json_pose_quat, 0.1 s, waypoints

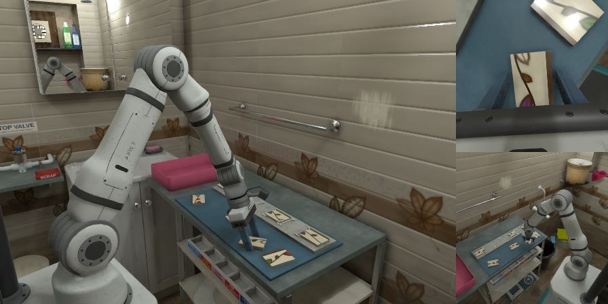R 519 -68 25, 15 -28 -95, -90 -44 -1, 68. Camera -126 -623 560, 67 69 -28, 71 -70 -1
{"arm": {"position": [0.519, -0.068, 0.025], "rotation": [0.082, 0.837, -0.523, 0.140], "gripper": 0.068}}

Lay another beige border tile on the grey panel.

{"arm": {"position": [0.518, -0.068, 0.025], "rotation": [0.081, 0.837, -0.523, 0.140], "gripper": 0.049}}
